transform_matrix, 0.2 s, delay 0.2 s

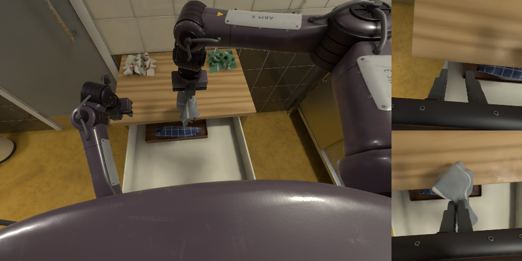R 529 -24 309, 21 5 -98, 0 -100 -5, 3. L 530 244 221, 31 0 -95, 0 -100 0, 29. Base. Camera 121 -6 787, 47 -5 -88, -11 -99 0
right matrix: 0.978 -0.004 0.209 0.529 -0.014 -0.999 0.046 -0.024 0.208 -0.047 -0.977 0.309; gripper: 0.003
left matrix: 0.952 0.002 0.306 0.530 0.002 -1.000 0.000 0.244 0.306 0.000 -0.952 0.221; gripper: 0.029
base: 0.000 0.000 0.000

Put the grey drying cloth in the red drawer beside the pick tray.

right matrix: 0.979 0.000 0.205 0.477 -0.032 -0.988 0.149 0.005 0.202 -0.152 -0.967 0.304; gripper: 0.004
left matrix: 0.952 0.002 0.305 0.530 0.002 -1.000 0.001 0.244 0.305 0.000 -0.952 0.220
